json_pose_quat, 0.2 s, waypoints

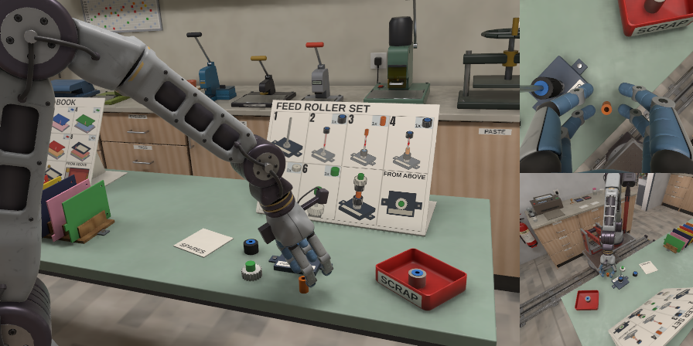R 681 -360 46, 25 -25 -93, -70 -72 0, 35, tips 19 -26 146, 18 26 146, -18 26 147, -18 -25 146. Camera -91 -617 552, 85 38 -35, 38 -92 -8
{"arm": {"position": [0.681, -0.360, 0.046], "rotation": [0.070, 0.911, -0.371, 0.167], "gripper": 0.035, "thumb": [0.019, -0.026, 0.146], "index": [0.018, 0.026, 0.146], "middle": [-0.018, 0.026, 0.147], "ring": [-0.018, -0.025, 0.146]}}

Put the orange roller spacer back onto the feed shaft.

{"arm": {"position": [0.681, -0.360, 0.031], "index": [0.018, 0.027, 0.146], "ring": [-0.018, -0.026, 0.146]}}
